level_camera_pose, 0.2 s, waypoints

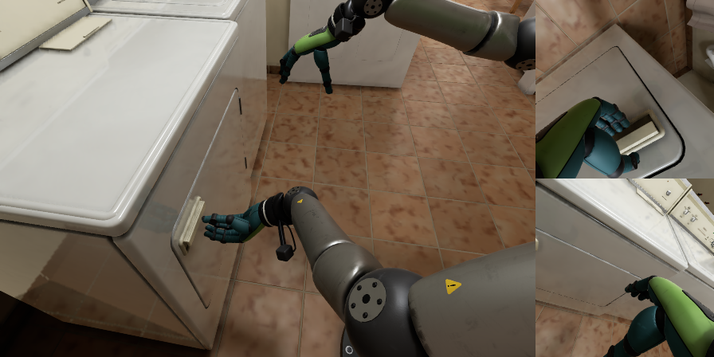R 88 371 623, 0 100 0, -90 0 44, 96, tips 15 -12 123, 21 106 124, 4 106 125, -13 107 122, -28 104 102. L -139 564 343, -99 -7 8, 7 -100 -3, 42, tips 15 -18 124, 21 -75 125, 4 -75 125, -12 -76 122, -27 -78 109. Camera 1250, -1 76 65, 100 1 0
R522593406500600500410500544096t500500500i500500500m500500500r500500500l500500500 L465641336401493508507400497042t500500500i500500500m500500500r500500500l500500500

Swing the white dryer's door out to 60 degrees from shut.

L464641336401493508507400497042i500499500
